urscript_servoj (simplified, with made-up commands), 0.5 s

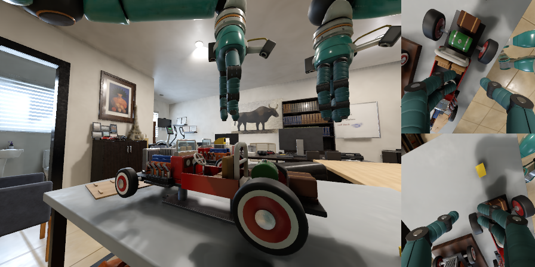R joints 127 102 -68 118 117 -105 -72, 398 -326 214, 0 1 -100, -51 86 1, 31, tips 0 -24 146, 12 23 147, -12 23 147. L joints 140 26 -69 82 -70 101 -106, 414 -110 216, 0 0 -100, -96 29 0, 39, tips 0 29 145, 12 -28 147, -12 -28 146. Torso joints 354. Base. Camera 178 -14 154, 99 -16 7, -16 -99 0
right: servoj([2.2195, 1.7815, -1.1922, 2.0573, 2.0502, -1.8310, -1.2514])
right: rq_move(193)
right: set_thumb([0.000, -0.024, 0.146])
right: set_index([0.012, 0.023, 0.147])
right: set_middle([-0.012, 0.023, 0.147])
left: servoj([2.4435, 0.4616, -1.1979, 1.4358, -1.2151, 1.7631, -1.8570])
left: rq_move(175)
left: set_thumb([0.000, 0.029, 0.145])
left: set_index([0.012, -0.028, 0.147])
left: set_middle([-0.012, -0.028, 0.146])
set_torso([0.354])
set_base([0.000, 0.000, 0.0000])

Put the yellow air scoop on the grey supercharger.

right: servoj([2.2032, 1.8655, -1.1836, 2.0666, 2.0559, -1.8452, -1.3008])
left: servoj([2.4430, 0.4672, -1.1974, 1.4463, -1.2194, 1.7587, -1.8525])
left: rq_move(174)
left: set_thumb([0.000, 0.029, 0.146])
left: set_index([0.012, -0.028, 0.146])
